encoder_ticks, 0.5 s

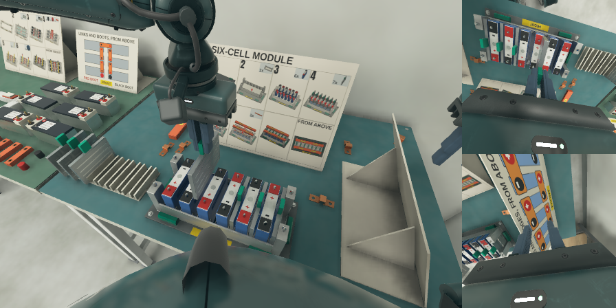R joints 97 93 -75 124 -78 108 -117, 302 -401 232, 0 0 -100, -49 -87 0, 33. L joints 124 18 -109 106 -60 75 54, 379 22 230, 1 -1 -100, 42 91 0, 8. Torso joints 405. Base. Head -5 47. Camera 109 -6 492, 68 -6 -73, -8 -100 0
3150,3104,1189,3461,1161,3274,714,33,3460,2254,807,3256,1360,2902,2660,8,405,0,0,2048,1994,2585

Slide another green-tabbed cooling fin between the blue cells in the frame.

3149,3105,1189,3461,1161,3273,714,33,3457,2197,816,3245,1366,2884,2701,0,405,0,0,2048,1994,2585
